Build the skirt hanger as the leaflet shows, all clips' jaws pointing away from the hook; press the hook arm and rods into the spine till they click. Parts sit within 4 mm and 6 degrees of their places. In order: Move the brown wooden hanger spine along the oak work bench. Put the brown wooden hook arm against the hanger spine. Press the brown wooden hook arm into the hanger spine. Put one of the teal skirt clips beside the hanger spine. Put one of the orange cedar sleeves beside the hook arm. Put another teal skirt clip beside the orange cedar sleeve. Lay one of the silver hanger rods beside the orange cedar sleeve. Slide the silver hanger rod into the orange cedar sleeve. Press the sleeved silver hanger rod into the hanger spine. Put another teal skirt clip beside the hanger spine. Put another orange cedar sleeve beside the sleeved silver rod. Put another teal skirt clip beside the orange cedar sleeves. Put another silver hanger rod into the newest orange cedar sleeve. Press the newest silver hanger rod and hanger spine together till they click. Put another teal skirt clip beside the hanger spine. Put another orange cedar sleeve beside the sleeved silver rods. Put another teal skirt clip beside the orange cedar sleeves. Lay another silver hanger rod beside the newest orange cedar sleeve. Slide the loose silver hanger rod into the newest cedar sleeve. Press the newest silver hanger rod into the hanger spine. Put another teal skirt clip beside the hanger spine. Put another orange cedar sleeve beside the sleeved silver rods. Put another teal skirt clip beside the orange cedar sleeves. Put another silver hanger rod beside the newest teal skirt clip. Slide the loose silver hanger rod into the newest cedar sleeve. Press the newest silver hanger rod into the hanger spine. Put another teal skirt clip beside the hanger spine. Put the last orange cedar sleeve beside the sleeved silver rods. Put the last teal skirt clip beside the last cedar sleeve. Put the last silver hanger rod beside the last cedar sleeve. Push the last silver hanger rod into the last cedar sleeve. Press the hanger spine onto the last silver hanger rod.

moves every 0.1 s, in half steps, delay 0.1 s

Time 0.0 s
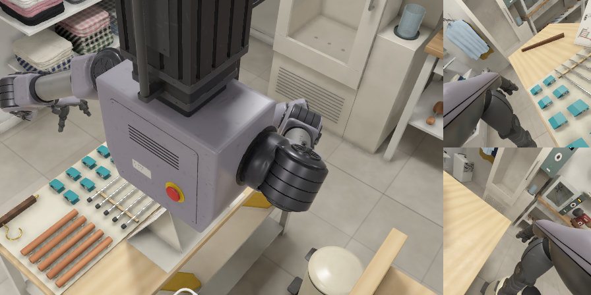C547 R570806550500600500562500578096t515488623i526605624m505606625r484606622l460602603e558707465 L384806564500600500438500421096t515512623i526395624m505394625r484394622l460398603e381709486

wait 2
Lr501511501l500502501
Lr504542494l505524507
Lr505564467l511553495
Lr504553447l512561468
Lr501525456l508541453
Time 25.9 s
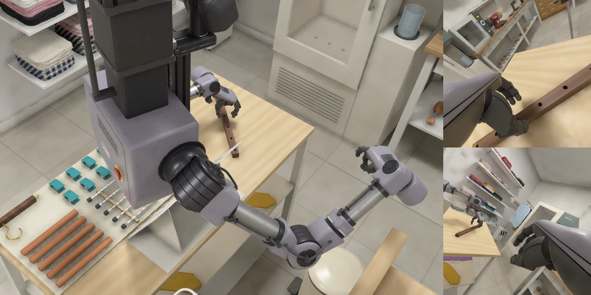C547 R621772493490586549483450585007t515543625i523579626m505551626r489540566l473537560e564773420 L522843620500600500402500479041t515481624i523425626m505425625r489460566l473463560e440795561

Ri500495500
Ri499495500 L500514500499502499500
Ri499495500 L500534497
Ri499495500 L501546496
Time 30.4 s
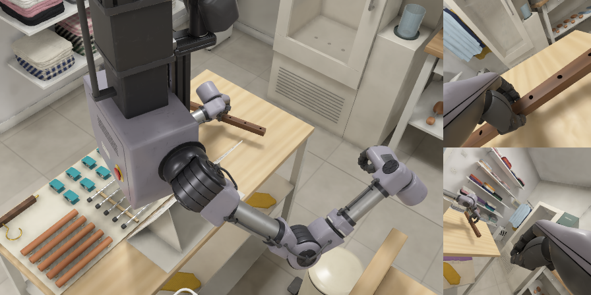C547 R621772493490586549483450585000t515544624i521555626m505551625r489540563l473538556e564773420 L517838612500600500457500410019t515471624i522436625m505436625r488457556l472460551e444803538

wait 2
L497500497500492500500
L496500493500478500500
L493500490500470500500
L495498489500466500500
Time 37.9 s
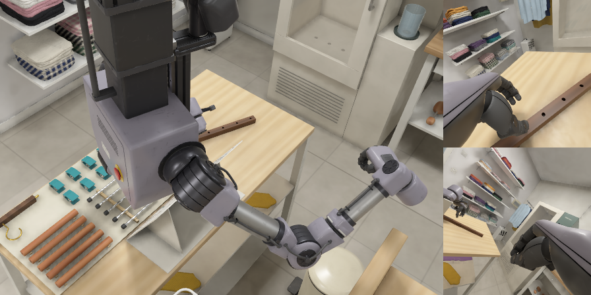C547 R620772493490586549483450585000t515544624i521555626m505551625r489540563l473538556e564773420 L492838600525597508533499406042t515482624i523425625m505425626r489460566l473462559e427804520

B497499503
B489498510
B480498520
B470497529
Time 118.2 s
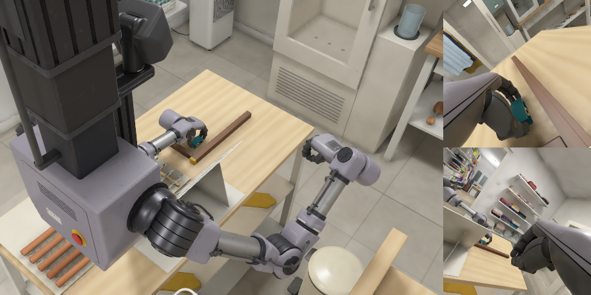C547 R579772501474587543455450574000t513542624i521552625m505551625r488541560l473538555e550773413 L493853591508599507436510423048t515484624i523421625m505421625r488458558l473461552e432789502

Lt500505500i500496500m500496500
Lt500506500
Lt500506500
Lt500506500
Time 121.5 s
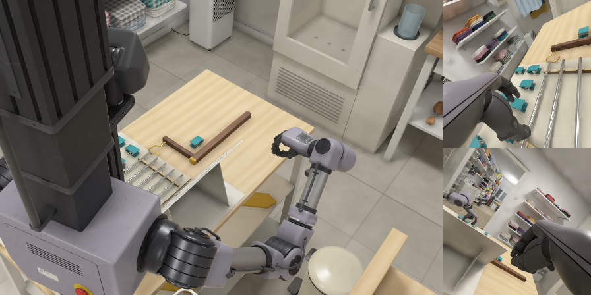C547 R554772504463587533436450558000t513542624i521552625m505551625r488541560l473538555e551773412 L412838528502600506521505402058t515490625i524417625m505417625r489460566l473462559e398805423

B487491520
hold
hold
hold
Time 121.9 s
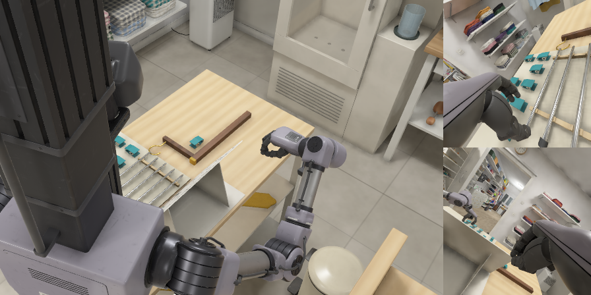C547 R547772503461587531432450554000t513542624i521552625m505551625r488541560l473538555e551773412 L404838517501600506528505404058t515490625i524417625m505417625r489460566l473462559e398805412

hold
hold
hold
hold
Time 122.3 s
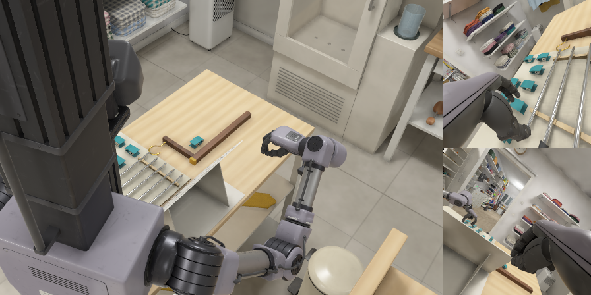C547 R548772504461587531432450554000t513542624i521552625m505551625r488541560l473538555e551773412 L405838518501600506527505404058t515490625i524417625m505417625r489460566l473462559e398805413

L476500468498486500500t500498500i500504500m500503500
L450500437498472500500t500494500i499507500m500507500
L441502424498466500500t500491500i499510500m500510500
L441500426496466500500t500489500i499511500m500511500
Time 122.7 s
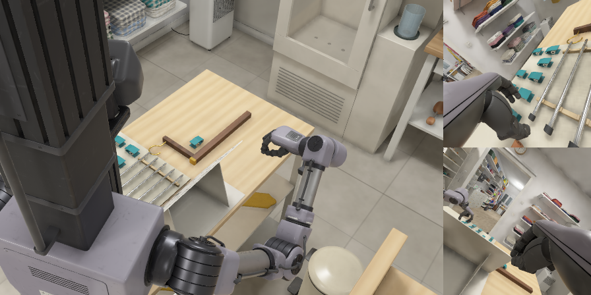C547 R548772504461587531432450554000t513542624i521552625m505551625r488541560l473538555e551773412 L398838509501600505540504409051t515487625i523422625m505421625r489460566l473462559e396805407

L443500428496466500500t500489500i500505500m500505500
L443500430496466500500t500496500i500505500m500505500
L439500426496466500500t500496500
L441502428496468500500t501497499
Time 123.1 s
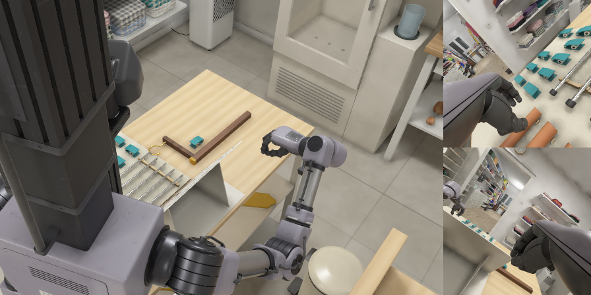C547 R548772504461587531432450554000t513542624i521552625m505551625r488541560l473538555e551773412 L385838493500600503563502422032t515477625i523430625m505430625r489460566l473462559e389804394

L447512433496470500500t501492498i500504499m500504499r500500497l500500498
L454522441496472500500t500499500i500500501m500501500r500500501l500501500
L474516468498484500500i500499500r500500501
L491506489
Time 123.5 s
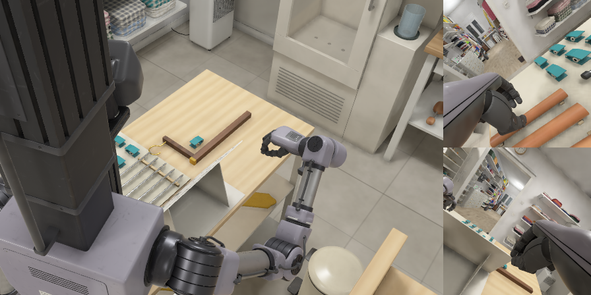C547 R548772504461587531432450554000t513542624i521552625m505551625r488541560l473538555e551773412 L374841479500600500578500437025t515473624i522433625m505433625r489460565l473462558e380801383

Lm500499500l500500501
hold
hold
L500522502
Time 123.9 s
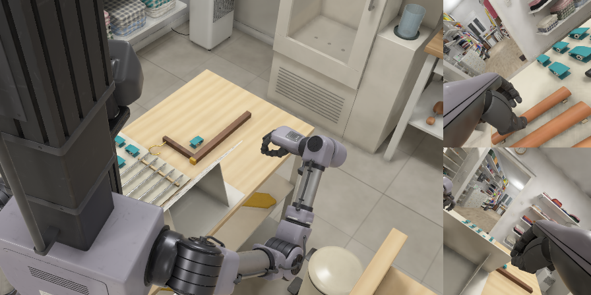C547 R548772504461587531432450554000t513542624i521552625m505551625r488541560l473538555e551773412 L374841478500600500578500438028t515475625i522431625m505432625r489460566l473463560e379800382

Rm500499499 L502542502498498500500
L502550500
L500544500500500500500
L500526500
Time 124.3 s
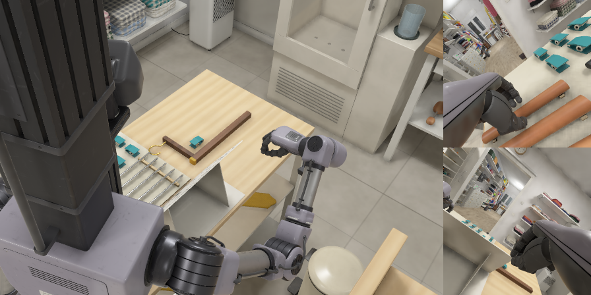C547 R548772504461587531432450554000t513542624i521552625m505551625r488541560l473538555e551773412 L374849479500600499579500438028t515475625i522431625m505432625r489460566l473463560e379801383

hold
L500500500
hold
Lt500497500i500501500m500501500
Lt500494500i500504500m500505500
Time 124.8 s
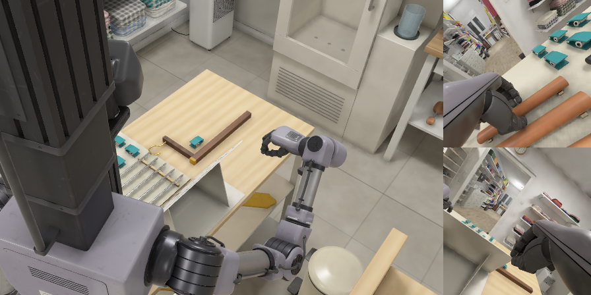C547 R548772504461587531432450554000t513542624i521552625m505551625r488541560l473538555e551773412 L374851478500600500579500438028t515474625i522431625m505432625r489460566l473463560e379800382

Rm500498500
Li500504500m500505500
Lt500498499i500499500m500501500
Rm500498499 Lt501489497i500503499m500504498r500500498l500500499
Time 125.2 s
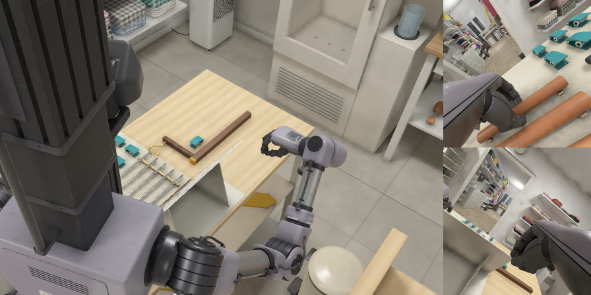C547 R548772504461587531432450554000t513542624i521552625m505551626r488541560l473538555e551773412 L374851478500600500578500438021t515471625i522435625m505436626r489460566l473463560e379800382

L500496500t502480493i499507497m500508496r500500497l500500497
L500470500t502478492i499510497m500510495
L500444504500502500500m500511496r500500497
L501438520500510500500t502478492i499511497m500512495r500500497l500500498
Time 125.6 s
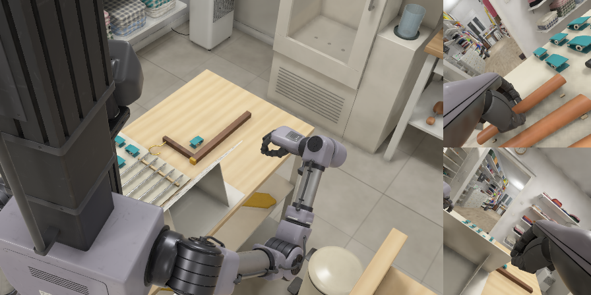C547 R548772504461587531432450554000t513542624i521552625m505551625r488541560l473538555e551773412 L374847478500600500578500438018t515468624i522435625m505436625r489460564l473463557e379800382

L503446540500520500500t502477491l500500498
L502468554500528500500i499512497r500500497l500500498
L502490560500532500500t503478492i499511497l500500498
L502498562500534500500t503479493r500499497l500499498
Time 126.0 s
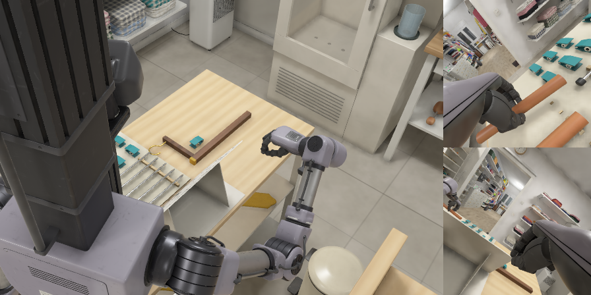C547 R548772504461587531432450554000t513542624i521552625m505551625r488541560l473538555e551773412 L375838489500600500565500424017t515468624i522435625m505436625r489460560l473463555e373802391

L504498564500534500500t503480493i499510497m500511496r500499497l500499498
L504500564500534500500t502481494i499509497m500510496l500499498
L504500564500534500500t502482494m500509496r500499498l500499498
L502498562502534500500t502483495i499508498m500509497
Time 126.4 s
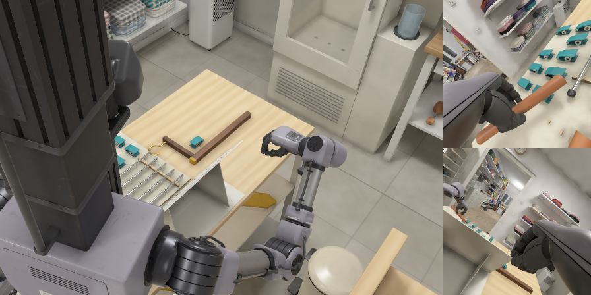C547 R548772504461587531432450554000t513542624i521552625m505551625r488541560l473538555e551773412 L375838504499600499542499409018t515468624i522436625m505436625r488459557l473461552e366801403

L502498556502530500500m500508497r500498499l500499499
L500500536502518500500t502483495l500499499
Lt502484495
Lt501485495i499507498
